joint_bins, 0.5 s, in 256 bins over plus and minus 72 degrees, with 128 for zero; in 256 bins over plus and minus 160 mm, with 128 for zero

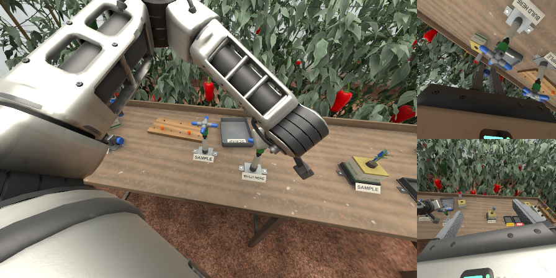R joints 37 75 43 143 -82 94 19, 295 -289 491, 93 24 -29, 33 -88 35, 110. L joints 116 14 -117 119 -122 83 -29, 465 52 217, 74 15 -66, -49 80 -36, 13. Torso joints 462. Base. Head 32 44. Camera 109 44 489, 61 39 -69, 54 -84 0

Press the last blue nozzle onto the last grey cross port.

128 128 128 128 128 128 128 255 126 114 123 142 122 143 139 1 128 128 128 128 128 128
